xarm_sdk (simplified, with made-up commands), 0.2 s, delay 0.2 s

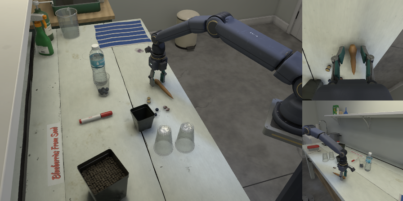R 669 -166 18, 1 -1 -100, -50 -87 0, 46. Camera 231 700 771, 35 -65 -67, -88 -48 0
arm.set_servo_cartesian([669.0, -165.6, 17.6, -180.0, -0.9, -29.7])
arm.set_gripper_position(407)

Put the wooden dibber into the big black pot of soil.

arm.set_servo_cartesian([670.8, -166.9, 16.4, -179.9, -0.1, -29.8])
